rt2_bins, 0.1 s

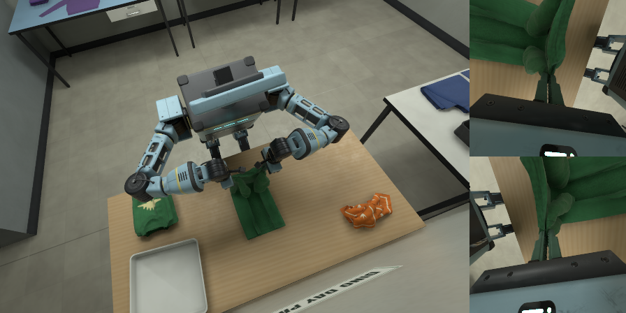R 366 -87 205, -18 21 -96, 98 2 -18, 6. L 369 85 202, -17 -21 -96, -99 2 17, 4. Base. Camera 775 -130 1131, -48 10 -87, 32 94 -7

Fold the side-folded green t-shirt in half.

0 134 128 128 128 128 128 239 134 128 128 128 128 128 239 128 128 128
